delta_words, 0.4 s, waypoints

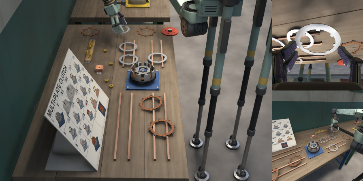R -87 960 1859, 41 90 -14, 23 5 97, 97. Base. Camera 1052, -1 60 80, 100 1 0

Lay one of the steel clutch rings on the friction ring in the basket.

R right 43 up 27 near 141 ccw 22 close 3 B500500500
